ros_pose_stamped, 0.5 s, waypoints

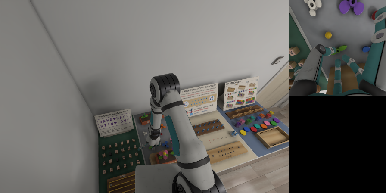R 401 98 41, 0 0 -100, -80 -60 0, 26, tips 0 -21 147, 112 -36 129, 12 17 146, -12 17 147, -113 -37 129. Base. Camera 23 184 1009, 69 -4 -72, -5 -100 0
pose: {position: {x: 0.4007, y: 0.0981, z: 0.0414}, orientation: {x: 0.896, y: -0.445, z: -0.002, w: 0.001}}
gripper: {position: 0.0263}
thumb: {thumb_x: 0.0000, thumb_y: -0.0211, thumb_z: 0.1468}
index: {index_x: 0.1122, index_y: -0.0362, index_z: 0.1288}
middle: {middle_x: 0.0122, middle_y: 0.0171, middle_z: 0.1463}
ring: {ring_x: -0.0124, ring_y: 0.0173, ring_z: 0.1467}
little: {little_x: -0.1128, little_y: -0.0369, little_z: 0.1291}
base: {forward: 0.0000, left: 0.0000, turn_left: 0.000}

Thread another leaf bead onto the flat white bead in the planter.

pose: {position: {x: 0.4005, y: 0.0983, z: 0.0148}, orientation: {x: 0.890, y: -0.455, z: -0.002, w: 0.002}}
gripper: {position: 0.0269}
thumb: {thumb_x: 0.0000, thumb_y: -0.0212, thumb_z: 0.1468}
index: {index_x: 0.1124, index_y: -0.0363, index_z: 0.1286}
middle: {middle_x: 0.0123, middle_y: 0.0172, middle_z: 0.1462}
ring: {ring_x: -0.0125, ring_y: 0.0173, ring_z: 0.1466}
little: {little_x: -0.1131, little_y: -0.0368, little_z: 0.1295}
